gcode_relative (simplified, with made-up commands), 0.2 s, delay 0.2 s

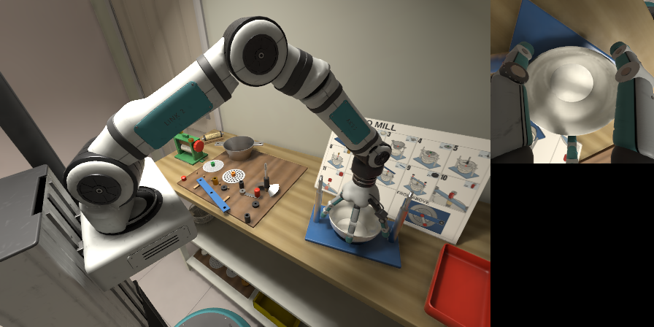R 628 -230 1073, 0 0 -100, -11 99 0, 158, tips 0 -94 144, 89 -30 145, 55 75 145, -55 75 145, -90 -30 144. Base. Camera 96 -456 1650, 44 70 -56, 81 -58 -10

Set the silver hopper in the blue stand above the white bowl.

G91 G1 X-0.1 Y-0.5 Z7.9
